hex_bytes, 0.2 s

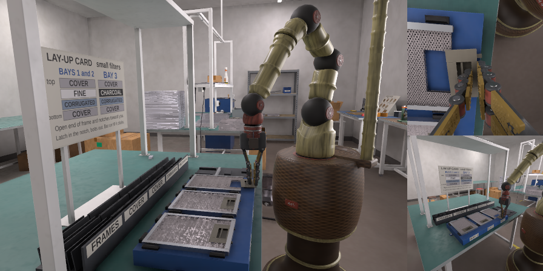R 177 336 950, 2 100 0, 99 -2 -10, 7. Base. Camera 1152, 0 17 98, 100 2 0

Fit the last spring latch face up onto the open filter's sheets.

8077DE815800800800FFA800800800
